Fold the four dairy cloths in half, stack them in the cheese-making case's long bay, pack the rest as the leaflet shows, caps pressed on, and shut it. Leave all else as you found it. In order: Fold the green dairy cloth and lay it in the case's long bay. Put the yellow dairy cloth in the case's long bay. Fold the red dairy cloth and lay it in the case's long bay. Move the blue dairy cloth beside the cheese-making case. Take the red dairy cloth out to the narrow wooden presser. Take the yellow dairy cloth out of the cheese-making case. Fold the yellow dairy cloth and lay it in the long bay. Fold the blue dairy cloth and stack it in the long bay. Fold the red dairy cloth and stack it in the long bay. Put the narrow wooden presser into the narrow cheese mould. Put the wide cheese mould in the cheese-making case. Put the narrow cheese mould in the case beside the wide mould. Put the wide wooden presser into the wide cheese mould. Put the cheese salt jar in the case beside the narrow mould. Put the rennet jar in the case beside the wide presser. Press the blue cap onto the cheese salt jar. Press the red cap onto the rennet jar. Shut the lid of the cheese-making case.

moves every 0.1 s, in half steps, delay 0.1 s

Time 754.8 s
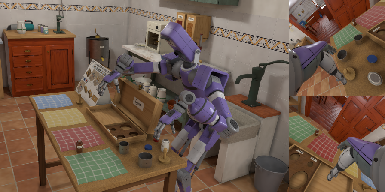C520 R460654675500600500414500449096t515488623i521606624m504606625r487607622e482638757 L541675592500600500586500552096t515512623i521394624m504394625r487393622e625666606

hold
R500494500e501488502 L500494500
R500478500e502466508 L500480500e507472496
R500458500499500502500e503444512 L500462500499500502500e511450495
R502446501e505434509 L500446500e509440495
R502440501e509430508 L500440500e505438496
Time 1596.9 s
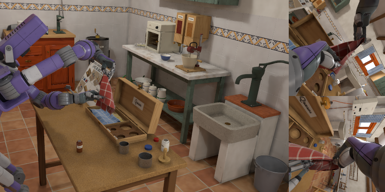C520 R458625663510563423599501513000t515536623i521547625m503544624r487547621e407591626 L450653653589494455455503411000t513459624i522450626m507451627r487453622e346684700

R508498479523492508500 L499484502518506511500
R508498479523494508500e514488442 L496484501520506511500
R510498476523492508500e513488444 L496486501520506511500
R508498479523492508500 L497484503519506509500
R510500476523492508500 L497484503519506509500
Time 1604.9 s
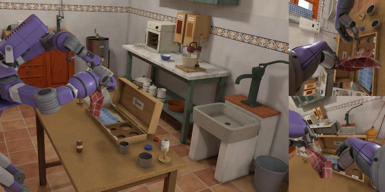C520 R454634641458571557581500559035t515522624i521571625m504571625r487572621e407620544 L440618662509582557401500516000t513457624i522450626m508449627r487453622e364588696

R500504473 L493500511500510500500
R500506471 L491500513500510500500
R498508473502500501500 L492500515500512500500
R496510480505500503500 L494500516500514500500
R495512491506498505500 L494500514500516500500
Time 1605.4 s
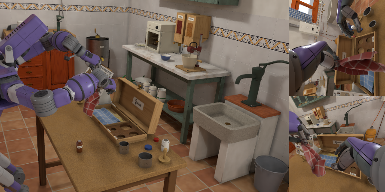C520 R454636635458570558581500558035t515522624i521571625m504571625r487572621e404621540 L438618665514582556403500524000t513457624i522450626m508449627r487453622e362588702

R494514502507498504500 L491500513501516502500
R494514508508500506500 L493500512498518501500
R492516509508500506500 L493500512498518501500
R493514511508500506500 L493500512500516500500
R493516511508500506500 L493500511500516500500
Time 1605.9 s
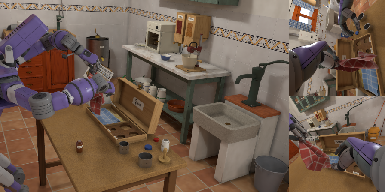C520 R452639635455564562581500559035t515522624i521571625m504571625r487572621e403623538 L437618668522582553408500539000t512457624i522450625m508449627r487453622e358590711

R493514511510500505500 L495500510500516500500
R493516511510500505500 L493500512500516500500e483504528
R493516511508498506500 L493500512500518500500
R493516511508498506500 L493498512500518500500
R493514512508500506500 L493500512500518500500t507469484
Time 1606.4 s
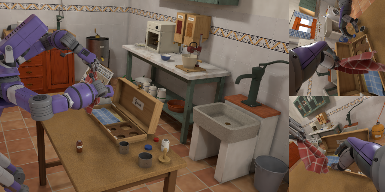C520 R450643638451557567580499559035t515522624i521571625m504571625r487572621e402625538 L435618671530582549415500552000t512457624i522451625m508449627r487453622e355592718

R493514511508500506500 L493500512500516500500
R493514511510500505500 L493500512500516500500
R493516511510498505500 L495500512500516500500
R493516511508500506500 L493500512500518500500
R493516511508500506500 L493500512500518500500
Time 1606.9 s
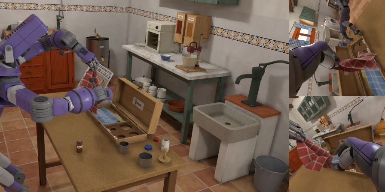C520 R448646641448548571580498560035t515522624i521571625m504571625r487572621e402627538 L434618674538581544424500564000t512457624i522451625m508449627r487453622e352595724

R493516511508500506500 L493500512498516501500
R493514511508498506500 L495500512498516501500
R493514511509498503500 L495500512501518502500
R493516511510500505500 L493500512500518500500
R491516513508500506500 L494500514500516500500
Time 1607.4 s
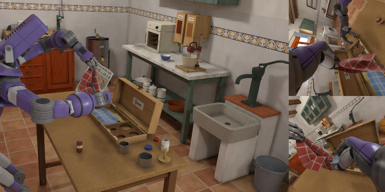C520 R446650644445540574580497560035t515522624i521571625m504571625r487572621e403630539 L432618677544582537435500576000t512457624i522451625m508449627r487453622e349599730

R491514513508500506500 L493500512500516500500
R493514511507500504500 L495500512500514500500
R494512508507500504500 L495502510500514500500
R495508506505498503500 L496500507500510500500
R497506503e501514502 L499498504500506500500e495496504
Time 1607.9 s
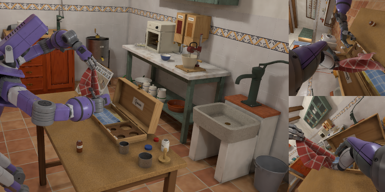C520 R444653647444532576580497560035t515522624i521571625m504571625r487572621e404632540 L431618680549582531446500584000t512457624i522452625m508448628r487453622e346603734

R498502501501500502500 L500500500
L500500500
hold
R501500502
hold
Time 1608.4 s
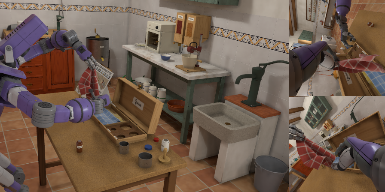C520 R443654647443530576579497561035t515522624i521571625m504571625r487572621e404634540 L431618680550582529449500586000t512457624i522452625m508448628r487453622e345603734

hold
hold
hold
hold
hold
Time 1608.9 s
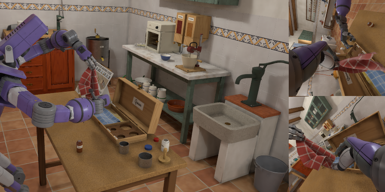C520 R443654648443530576579497561035t515522624i521571625m504571625r487572621e404634540 L431618680549582529449500586000t512457624i522452625m508448628r487453622e345603734

hold
hold
hold
hold
hold
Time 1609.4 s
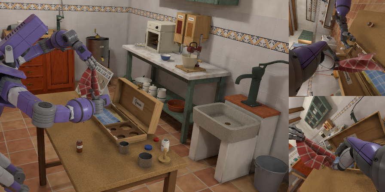C520 R443654648443530576579497561035t515522624i521571625m504571625r487572621e404634540 L431618680549582529449500586000t512457624i522452625m508448628r487453622e345603734

hold
hold
hold
hold
hold
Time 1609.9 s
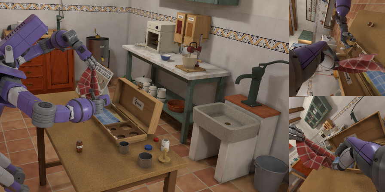C520 R443654648443530576579497561035t515522624i521571625m504571625r487572621e404634540 L431618680549582529449500586000t512457624i522452625m508448628r487453622e345603734

hold
hold
hold
hold
hold
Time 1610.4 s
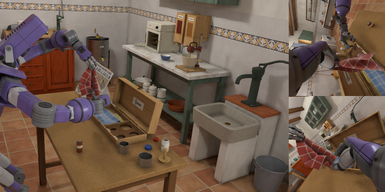C520 R443654648443530576579497561035t515522624i521571625m504571625r487572621e404634540 L431618680549582529449500586000t512457624i522452625m508448628r487453622e345603734

hold
hold
hold
hold
hold
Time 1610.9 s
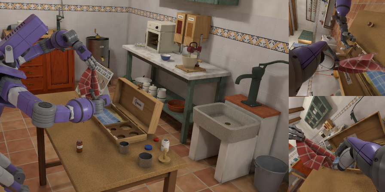C520 R443654648443530576579497561035t515522624i521571625m504571625r487572621e404634540 L431618680549582529449500586000t512457624i522452625m508448628r487453622e345603734

hold
hold
hold
hold
hold
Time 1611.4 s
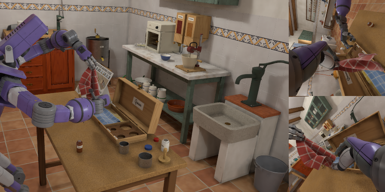C520 R443654648443530576579497561035t515522624i521571625m504571625r487572621e404634540 L431618680549582529449500586000t512457624i522452625m508448628r487453622e345603734

hold
hold
hold
hold
hold
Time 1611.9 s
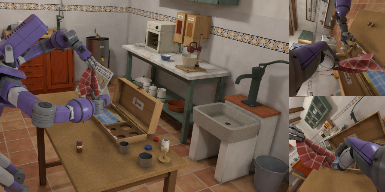C520 R443654648443530576579497561035t515522624i521571625m504571625r487572621e404634540 L431618680549582529449500586000t512457624i522452625m508448628r487453622e345603734

hold
hold
hold
hold
hold
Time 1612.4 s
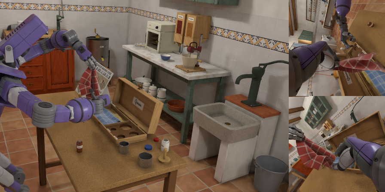C520 R443654648443530576579497561035t515522624i521571625m504571625r487572621e404634540 L431618680549582529449500586000t512457624i522452625m508448628r487453622e345603734

hold
hold
hold
hold
hold
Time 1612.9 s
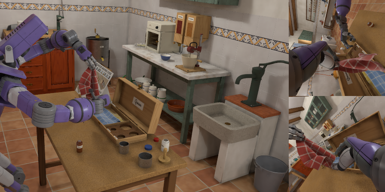C520 R443654648443530576579497561035t515522624i521571625m504571625r487572621e404634540 L431618680549582529449500586000t512457624i522452625m508448628r487453622e345603734

hold
hold
hold
hold
hold
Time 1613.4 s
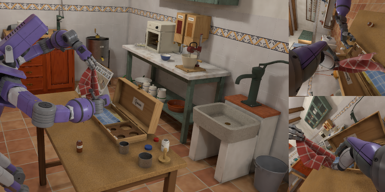C520 R443654648443530576579497561035t515522624i521571625m504571625r487572621e404634540 L431618680549582529449500586000t512457624i522452625m508448628r487453622e345603734

hold
hold
hold
R498500501502502499500t500501500i500499500m500499500r500498500 L500500500500498500500
R496502501504504499500t500503500i500498500m500499500r500497500 L500500500500494500500
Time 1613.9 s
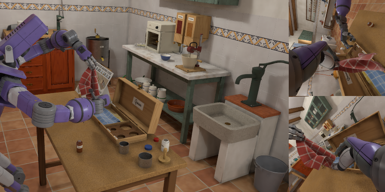C520 R443654648443530576580497561035t515522624i521571625m504571625r487572621e404634540 L431618680549582530448500586000t512457624i522452625m508448628r487453622e345603734

R494502502506508500500t501513497i500493498m500497499 L500500500500490500500
R494504502506510500500t500502500i500499500m500500501 L501500502500486500500
R492504502506512500500t500511498i500494499m500497500 L499500502500484500500
R490504503506512500500t499495502i500502501m500500501 L499500502500484500500
R491504505508512500500t500503500i500498500m500498500 L501498502502484499500
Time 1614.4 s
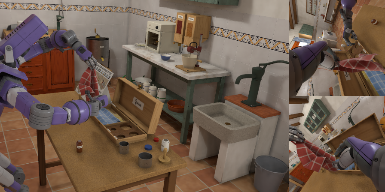C520 R442655648450526582584494553022t516531623i521566625m504569625r487570621e401635538 L431618681546582535439500579000t512457624i522452625m508448628r487453622e345601733

R491504505508512500500t499493501i500503501m500501500 L501498502502484499500
R491504505509512502500 L501500502500482500500
R492502502509512502500 L501500502500482500500
R491504505508512500500 L501500502500484500500
R491504505508512500500 L501500502500484500500
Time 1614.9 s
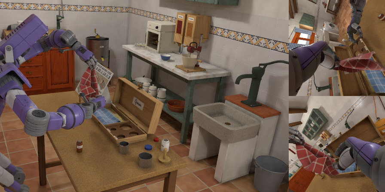C520 R440655650459520589590490543029t515525624i521568625m504569625r487569621e397642535 L431618682540582542427500569000t512457624i522452625m508448628r487453622e346598731

R491504505508512500500 L501500502500484500500
R492504502506512500500 L501500502500484500500
R491504505508512500500m500499500 L501500502500482500500
R491504505509512502500 L499500502500482500500
R491504505509512502500 L501500502500484500500
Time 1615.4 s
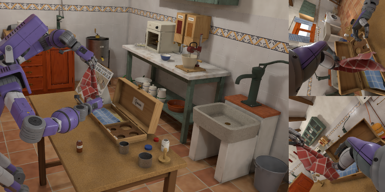C520 R438656651470513594594487532029t515524624i521568625m504569625r487569621e393650534 L430618683533582547418500557000t512457624i522451625m508448628r487453622e347596729

R491504505508512500500 L501500502500484500500e503486489
R493504504506512500500 L501500504500484500500
R493504504506512500500 L501498504500484500500
R491504505508512500500 L501500502500482500500
R491504505508512500500e479538508 L501500502500482500500
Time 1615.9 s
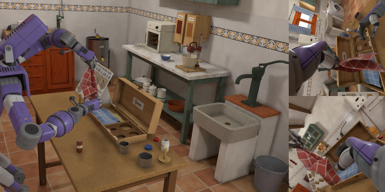C520 R437657652480507598597486520029t515524624i521568625m504569625r487569621e388659535 L430618684526582551410500544000t512457624i522451625m508448628r487453622e349593726

R491504505508512500500e481534508 L501500502502484499500
R491504505508512500500e482530510 L501500502502484499500
R491504505509512502500 L501500504500484500500
R491504505509512502500 L501500504500482500500
R491506505506512500500 L501502502500484500500
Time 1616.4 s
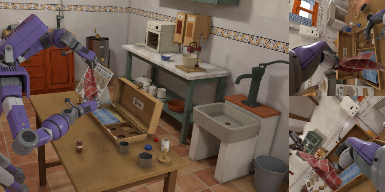C520 R435657653492499600599485508029t515524624i521568625m504569625r487569621e383668537 L430618685517582555405500530000t512457624i522451625m508448628r487453622e351591722

R491502505508512500500e483530513 L501500502500484500500
R491504505508512500500 L501498502500484500500
R491504505508512500500 L501498504500484500500
R491504505508512500500 L501500504500482500500
R491504505506512500500 L501500502500482500500
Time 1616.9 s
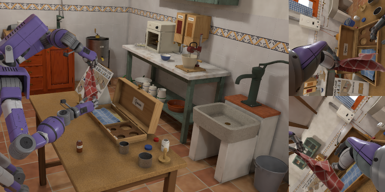C520 R433658655503492600599485496029t515524624i521568625m504569625r487569621e377677541 L430618685509582557401500515000t511457624i522451625m508448628r487453622e353589718

R491504505506512500500 L501500502502484499500
R492504507508512500500 L501500504502484499500
R492504507509512502500 L501500504500484500500e506492484
R491504505509512502500 L499500504500484500500
R491504505508512500500 L501500502500484500500
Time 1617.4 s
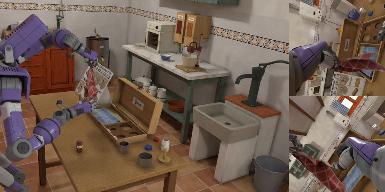C520 R431659656514486598598486484029t515524624i521568625m504569625r487569621e370686548 L430618686500582558400500500000t511457624i522451625m508448628r487453622e355588714

R491504505508512500500 L501500502500482500500
R491504505506512500500 L501500504500482500500
R492502507506512500500 L501500504500484500500
R492504507508512500500 L501500504500484500500
R492504507508512500500e452530543 L501500504500484500500
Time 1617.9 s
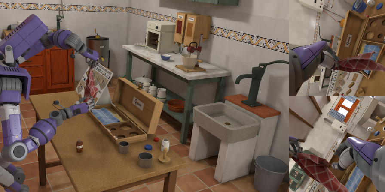C520 R429659657525479594595487472029t515524624i521568625m504569625r487569621e361694556 L430618687491582557401500484000t511457624i522451625m508448628r487453622e357587710

R493504504506512500500 L501500502500486500500
R493502504506510500500 L501500502500488500500
R495502504504506501500 L501500502502490499500
R497502503504504499500
R498502501502502499500 L500500500500496500500
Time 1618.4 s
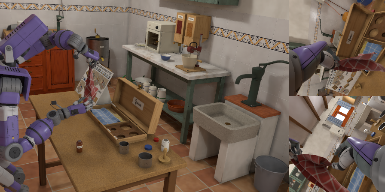C520 R428660658533474591592489463029t515524624i521568625m504569625r487569621e352700565 L430618688485582556404500473000t511457624i522451625m508448628r487453622e359587706

R500500500
hold
hold
hold
hold
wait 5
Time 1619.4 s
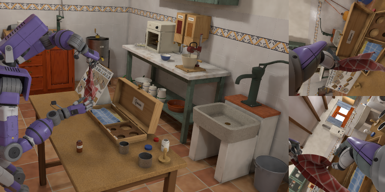C520 R428660658533473590592489463029t515524624i521568625m504569625r487569621e351700566 L430618688484582555404500472000t511457624i522451625m508448628r487453622e359587706

hold
hold
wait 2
R502498506
R503498512
R508496519
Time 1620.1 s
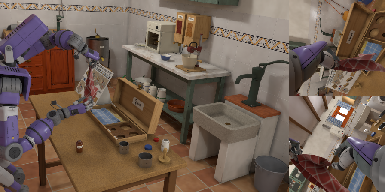C520 R428660659533473590592489463029t515524624i521568625m504569625r487569621e351700567 L430618688484582555404500472000t511457624i522451625m508448628r487453622e359587706

R509494524
R509490529
R511490530
R511492530
R510492528
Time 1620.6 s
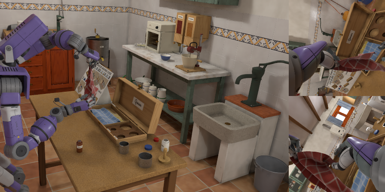C520 R430658666533473590592489463029t515524624i521568625m504569625r487569621e356701572 L430618688484582555404500472000t511457624i522451625m508448628r487453622e359587706

R510492528
R511492530
R510492526
R506494521
R505494515
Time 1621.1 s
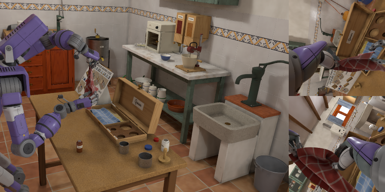C520 R433656673533473590592489463029t515524624i521568625m504569625r487569621e362702580 L430618688484582555404500472000t511457624i522451625m508448628r487453622e359587706

R505498509
R504498505
R501500502
hold
hold
Rt500502500i500497500m500498500r500497500
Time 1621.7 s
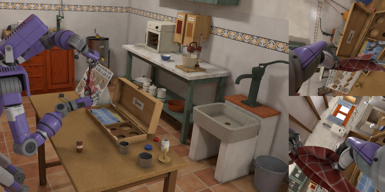C520 R434655675533473590592489463029t515524624i521568625m504569625r487569621e364702582 L430618688484582555404500472000t511457624i522451625m508448628r487453622e359587706

Rt500504500i500495500m500495500r500495500
Ri500495500
Rt500504500i500494500m500495500r500495500
Rt500503500i500494500m500495500r500495500
Rt500503500i500494500m500495500r500495500
Rt500503500i500494500m500495500r500495500
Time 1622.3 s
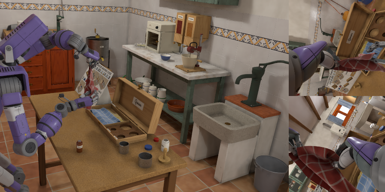C520 R434655675533473590592489463017t515529624i521561626m504562625r487563622e364702582 L430618688484582555404500472000t511457624i522451625m508448628r487453622e359587706

Rt500504500i500494500m500495500r500495500
Rt500504500i500494500m500495500r500495500
Rt500504500i500495499m500495500r500495500
Rt500504500i500495499m500495500r500495500
Rt500504500i500495499m500495500r500495500
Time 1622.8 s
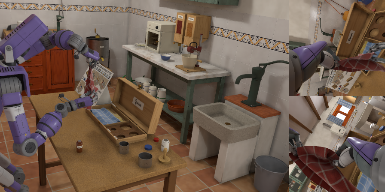C520 R434655675533473590592489463004t515534624i521552626m504554625r487555622e364702582 L430618688484582555404500472000t511457624i522451625m508448628r487453622e359587706

Rt500504500m500495500r500495500
Rt500505500m500495500r500495500
Rt500506500
Rt500507499
Rt501509497i499495498m500497498
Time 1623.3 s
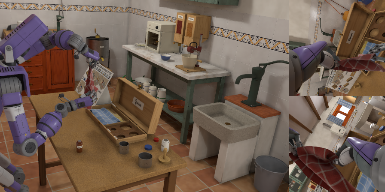C520 R434655675533473590592489463000t515537625i522550625m504548626r487548622e364702582 L430618688484582555404500472000t511457624i522451625m508448628r487453622e359587706

Rt502521492i498487495m501493496
Rt504532485i497481491m501490494
Rt504535483i497479490m501489494
hold
hold
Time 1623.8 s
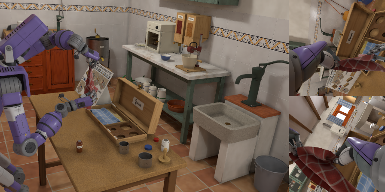C520 R434655675533473590592489463000t515540624i522549625m504547625r487547622e364702582 L430618688484582555404500472000t511457624i522451625m508448628r487453622e359587706

hold
hold
hold
hold
hold
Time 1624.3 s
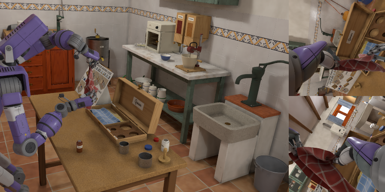C520 R434655675533473590592489463000t515540625i522549625m505547626r487547622e364702582 L430618688484582555404500472000t511457624i522451625m508448628r487453622e359587706

hold
hold
hold
hold
hold
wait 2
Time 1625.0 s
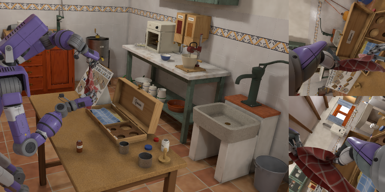C520 R434655675533473590592489463000t515540625i522549625m505547626r487547622e364702582 L430618688484582555404500472000t511457624i522451625m508448628r487453622e359587706

hold
hold
R500498500499496496500 L497500503498500499500
R501496498498492492500 L495500506
R503492495495488489500 L493502511495498497500
R503490495494484485500 L491502511493496498500
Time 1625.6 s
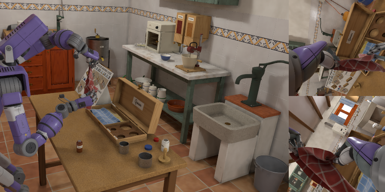C520 R434655675529474592593485466000t515540625i522549625m505547626r487547622e365701580 L429618688485583554404500472000t511457624i522451625m508448628r487453622e359587707

R503490495492480481500 L489502514491496498500
R503490495492480481500 L489502514493496496500e487496519
R503490495490480482500 L489502512493496496500
R501490498489480483500 L491500511493496498500
R503490497485482484500 L492502509493498498500
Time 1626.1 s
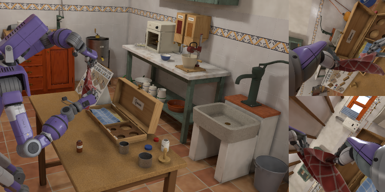C520 R434652674508478597593468485000t515540624i522549625m505547626r487547622e372697572 L426619692485587548405501469000t511457624i522451625m508448628r487453622e356587712

R503490497481484485500 L494504508495498497500
R503492497479484485500 L493502506496498499500
R501492498480484487500 L495502506496498499500
R503490497479484485500 L496502507
R502490499479484485500 L494502508498498499500
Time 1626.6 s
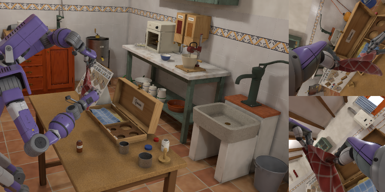C520 R434650674491495600589455506000t515541624i522549625m505547626r487547622e386686561 L425620693486589543405501467000t511457624i522451625m508448628r487453622e354588716

R502492499481484485500 L493502506495498497500
R501492498481484485500 L493502506495498497500
R501492498479484485500 L495502506496498499500
R502492499480484487500 L495502506496498499500
R504490499479484485500 L495502506496498499500
